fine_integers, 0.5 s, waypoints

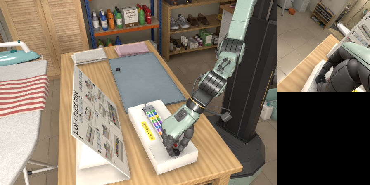R 787 249 82, 4 -1 -100, 97 -24 4, 6, tips 17 38 148, 24 75 150, 8 53 83, -13 48 74. Base. Camera 1196 627 735, -46 -66 -59, -80 60 -5
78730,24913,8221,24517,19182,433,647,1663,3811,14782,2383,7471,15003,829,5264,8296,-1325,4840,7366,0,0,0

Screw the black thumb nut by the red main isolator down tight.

78712,25011,8213,27520,14512,508,0,2535,7156,13453,2711,4093,13494,831,5266,7763,-1326,4986,6884,-15,0,-11
